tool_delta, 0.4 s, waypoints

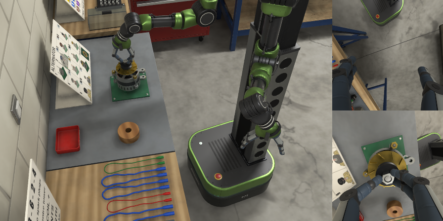R -242 1245 1408, 4 100 1, 100 -4 0, 18, tips 0 -19 144, 12 14 146, -12 16 147. L 340 1182 815, 0 100 0, 96 0 -28, 126, tips 0 75 145, 12 -74 147, -12 -74 147. Base. Camera 1439, -2 76 65, 100 3 0

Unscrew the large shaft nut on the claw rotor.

R500499500500500498507t500497500i500503499m500503500 L499500500500500500500 B500500500
